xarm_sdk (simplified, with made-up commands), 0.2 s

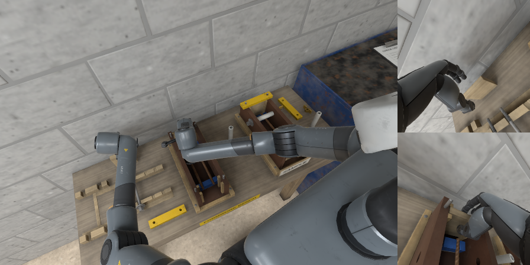R 660 5 101, 15 -7 -99, 90 -41 17, 10, tips 16 30 123, 25 68 125, 6 45 64, -14 42 57. L 725 294 150, 4 25 -97, -97 24 2, 62, tips 17 -8 124, 27 -85 125, 6 -86 125, -13 -40 67. Base. Camera 98 185 931, 52 -23 -82, -53 -84 -10
right.set_servo_cartesian([659.6, 4.7, 100.6, 170.4, 0.2, 65.7])
right.set_gripper_position(87)
right.move_thumb(16.2, 30.1, 122.9)
right.move_index(25.4, 67.8, 124.7)
right.move_middle(5.6, 45.1, 63.6)
right.move_ring(-13.5, 42.5, 57.3)
left.set_servo_cartesian([725.2, 293.8, 149.6, 178.8, 14.4, -104.0])
left.set_gripper_position(547)
left.move_thumb(16.8, -7.6, 123.8)
left.move_index(27.1, -85.4, 124.9)
left.move_middle(5.6, -86.4, 124.8)
left.move_ring(-13.1, -40.4, 66.5)
base.move(0.0, 0.0, 0.0)

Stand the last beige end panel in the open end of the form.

right.set_servo_cartesian([658.9, 4.5, 112.4, 170.4, 0.2, 65.7])
right.set_gripper_position(299)
right.move_thumb(17.2, 10.6, 123.0)
right.move_index(27.5, 84.7, 124.7)
right.move_middle(5.6, 43.0, 70.9)
right.move_ring(-13.5, 40.4, 64.0)
left.set_servo_cartesian([743.2, 291.3, 131.0, 179.2, 14.6, -104.0])
left.set_gripper_position(536)
left.move_thumb(16.8, -10.4, 123.8)
left.move_index(27.0, -83.2, 124.9)
left.move_middle(5.6, -82.8, 124.3)
left.move_ring(-13.0, -40.4, 66.4)
